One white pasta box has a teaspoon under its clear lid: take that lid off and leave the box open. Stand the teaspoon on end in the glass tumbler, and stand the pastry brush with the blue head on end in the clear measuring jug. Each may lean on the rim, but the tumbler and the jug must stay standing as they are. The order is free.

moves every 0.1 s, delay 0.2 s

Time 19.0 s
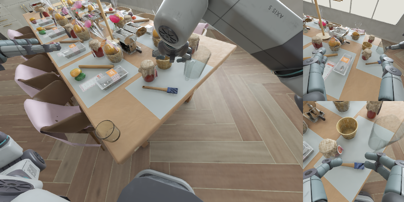C556 R514570345510579560598502481047t500467629i512532630m488531631e590553275 L413537328549534580587488453126t500575645i512426647m488426647e371603248

R501511498496518504500e489485504
R501511498497518505500e490489503
R501511498497518505500e490492503
R501511498496517506500e490492503
R502512498496518506500e491493502
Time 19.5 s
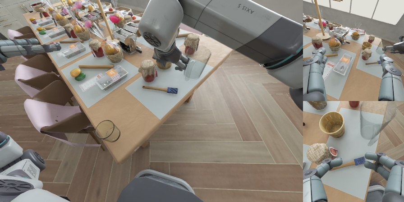C556 R514576345522584550588505453047t500467629i512532630m488531631e586547277 L413537328549534580587488453126t500575645i512426647m488426647e370603248

R502511498497518506500e489494503
R501510497497518506500e491493502
R501512498496518506500e490499503
R502511498496518506500e491499502
R502511498497518506500e492499502
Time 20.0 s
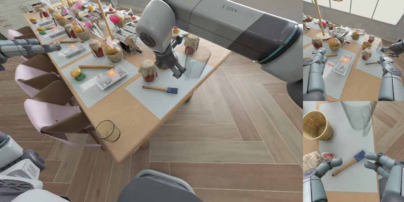C556 R515583344527590534564510424047t500467629i512532630m488531631e581542278 L413536327549534580587488453126t500575645i512426647m488426647e371603248

R502510498497518505500
R502512498497518506500
R501512498497517506500
R502511498497518506500e494508502
R502511497496518506500e494502501
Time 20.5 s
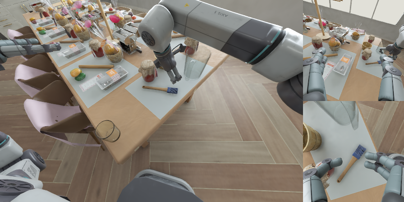C556 R515590343526594520534510407047t500467629i512532630m488531631e578545279 L413536327549534580587488453126t500575645i512426647m488426647e370603248

R502510498496517505500e495503501
R502511498497518505500e496508501
R502513498497518506500
R503510498497517506500 L501498499
R503509497497515505500
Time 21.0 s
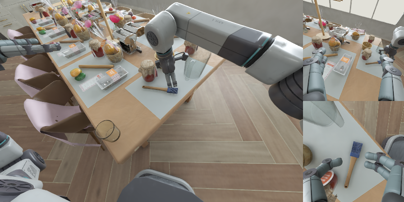C556 R516597342521598505500505400047t500467629i512532630m488531631e577548279 L413536327549534580587488453126t500575645i512426647m488426647e370602247

R502508498498513504500
R501506498498510503500
R501503498499507502500
R501501498500504502500
R501500499500502501500
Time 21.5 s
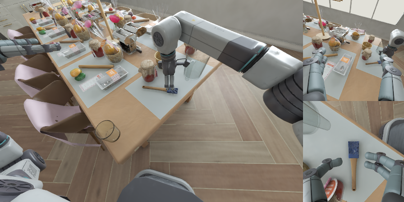C556 R516602341515599497479500402047t500467629i512532630m488531631e577552279 L413536327549534580587488453126t500575645i512426647m488426647e371603247

hold
hold
hold
R502502498500500501500
R503508498501500503500
R504516498502500506500
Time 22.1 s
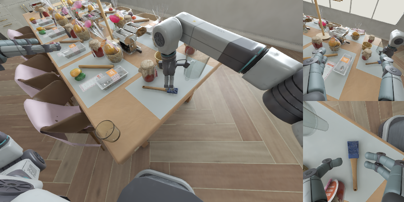C556 R516602341513599497477500403047t500467629i512532630m488531631e578553279 L413537327549534580587488453126t500575645i512426647m488426647e371603247

R504521497502500508500
R505523497502500508500
R504522497502500506500
R502517498501500503500
R501514498500500502500t500502500i500497500m500497500
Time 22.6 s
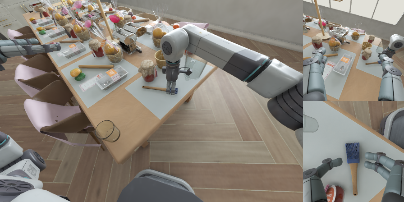C556 R518613341502600499477500403047t500467629i512532630m488531631e586561276 L413536327549534580587488453126t500575645i512426647m488426647e370603247

R501509499t500504500i500495500m500495500
R501507499m500495500
Rt500506500i500495500m500495500
R501505500m500500501
Ri500499501
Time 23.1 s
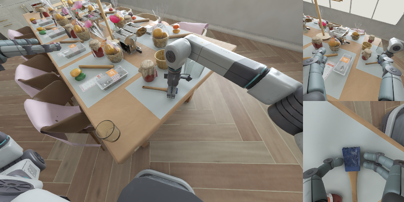C556 R518618341499600500477500403041t500470629i512529630m488528630e587563276 L413537328549534580587488453126t500575645i512426647m488426647e371603248

Rt500503501i500501501
hold
hold
Rt500502500i500500501m500500501
hold
Ri500500501m500500501
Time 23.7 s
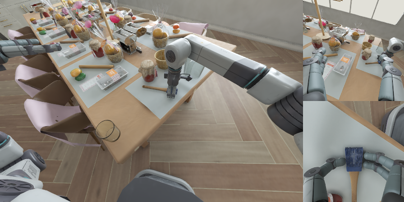C556 R518618341499600500477499403038t500475629i512530630m488529630e586563276 L413537328549534580587488453126t500575645i512426647m488426647e371603248

hold
hold
Rt500500499i500498500m500498500
Rt500505498i500494499m500494499
Rt500510496i500490498m500490498
Ri500490498m500490498
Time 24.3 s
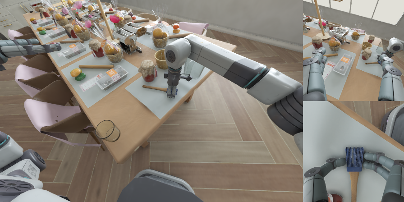C556 R518618341499600499477499403037t500475628i512530629m488529629e586563276 L413537328549534580587488453126t500575645i512426647m488426647e371603248

Rt500508497m500491498
Ri500491498
Rt500509496i500490498
Rm500491498
hold
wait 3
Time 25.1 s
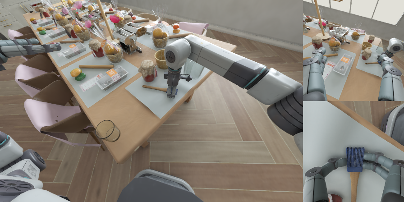C556 R518618341499600500477500403031t500478628i512528628m488526629e587563276 L413537328549534580587488453126t500575645i512426647m488426647e371603248

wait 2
R502502500t500511495i500488497m500489497
R502501500
R501500500
R501497500500500498500t500511495i500488497m500489497
R501494500500500497500
R501489500499499495500
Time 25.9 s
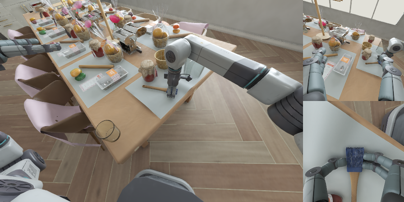C556 R518618341500600500477500403030t500479628i512527629m488525629e586563276 L413536328549534580587488453126t500575645i512426647m488426647e370603248

R501485500498498493500
R501480501498496490500
R501479502498494488500
R501477504499493487500
R501477506499491487500
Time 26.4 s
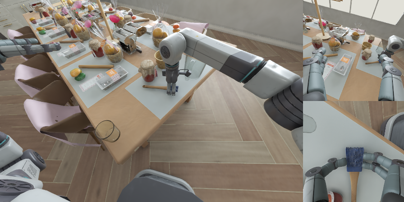C556 R518611342513599497481500402030t500478628i512526629m488525629e578555279 L413536327549534580587488453126t500575645i512426647m488426647e370603248

R500477507499489486500
R500477507499488485500
R499479506500487486500
R498480506501486487500
R497481506502485488500
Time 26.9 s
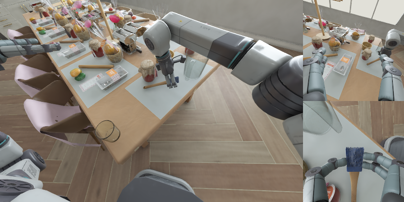C556 R519600346538592500500500400030t500478628i512526629m488525629e565545281 L413536327549534580587488453126t500575645i512426647m488426647e371603247

R497482505503484489500
R495484504503484489500
R495485503503484490500
R494485502503483490500
R494485500504483491500
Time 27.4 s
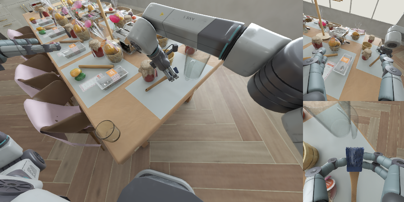C556 R518592349554583515525501403030t500478628i512526629m488525629e560538281 L413536327549534580587488453126t500575645i512426647m488426647e371603248

R493486498505483492500
R493487497505484492500
R492489495505483493500
R492489493505483494500
R492489492505483494500
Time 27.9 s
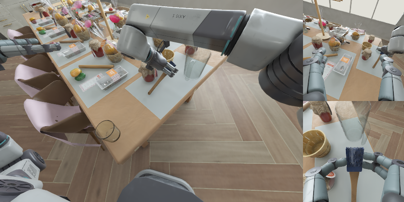C556 R514585350558571539554501416030t500478628i512526629m488525629e560531279 L413536327549534580587488453126t500575645i512426647m488426647e371603248

R492488493506483494500
R494484495506483494500
R497478497505483495500
R501469502505483496500
R504462506506484497500
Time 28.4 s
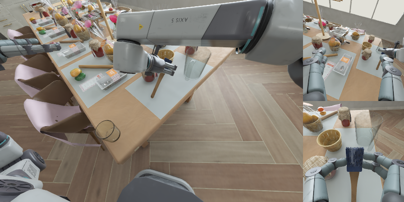C556 R509578348550559563578501438030t500478628i512526629m488525629e566524277 L413536327549534580587488453126t500575645i512426647m488426647e371603248

R507455509506484498500
R509451511505484498500
R512447513506484498500
R513449514506485498500
R516454517505485499500
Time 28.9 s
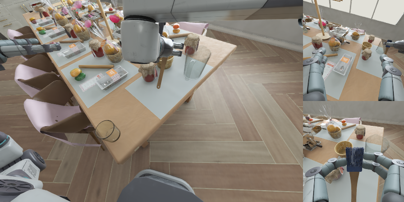C556 R511558353531550581593501464030t500478628i512526629m488525629e579513271 L413536327549534580587488453126t500575645i512426647m488426647e371603248

R520462520504486499500
R528470525503487499500
R533478528502487500500
R538487531502488500500
R541493533501489500500
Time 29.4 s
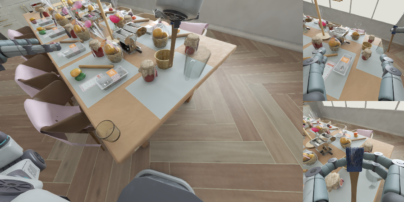C556 R521535365507542590600500492030t500478628i512526629m488525629e599512262 L413537328549534580587488453126t500575645i512426647m488426647e371603248

R542496534500489500500
R540496532501490500500
R536496528501492500500
R528497521500493500500
R520497515500495500500
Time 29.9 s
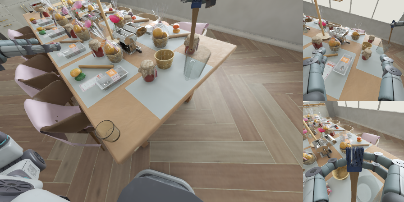C556 R540532382491541591599500510030t500478628i512526629m488525629e608521260 L413536327549534580587488453126t500575645i512426647m488426647e370603248

R512497508501497501500
R506497503
hold
hold
hold
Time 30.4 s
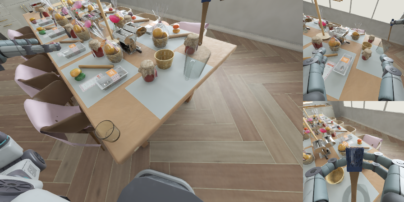C556 R549531390484541590598500518030t500478628i512526629m488525629e610526260 L412536327549534580587488453126t500575645i512426647m488426647e370603247

hold
hold
R500499498
hold
R500499498
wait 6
